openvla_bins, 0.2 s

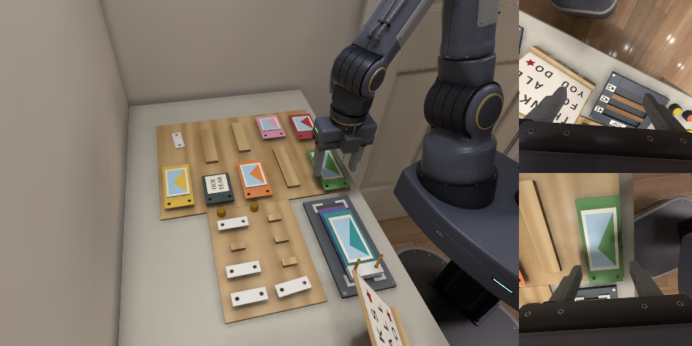R 161 -13 750, -3 71 70, 98 -12 16, 69. L 296 216 298, -3 71 70, 56 59 -58, 110. Base. Camera 551, 3 -71 -70

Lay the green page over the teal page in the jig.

127 133 133 128 128 128 159 128 128 128 128 128 128 255 128 128 128
